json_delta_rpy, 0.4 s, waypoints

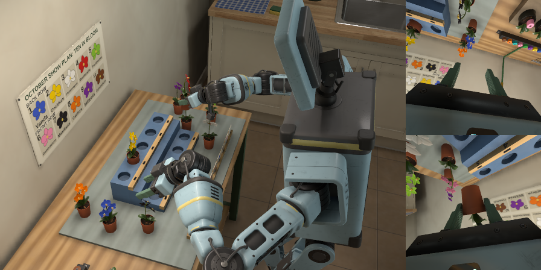R 541 -247 1072, 72 -36 -59, 44 90 -1, 47. L 488 293 1135, 75 5 -66, -7 100 0, 59. Base. Camera 77 1073 2124, 21 -72 -66, -95 -30 2

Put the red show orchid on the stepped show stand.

{"right": {"position": {"x": 116.9, "y": 77.0, "z": -71.1}, "rotation": {"roll": 0.0, "pitch": 0.4, "yaw": -23.7}, "grip": 0.41}, "left": {"position": {"x": 0.0, "y": -0.3, "z": 0.1}}, "base": {"forward": 0.0, "left": 0.1, "turn_left": 0.0}}
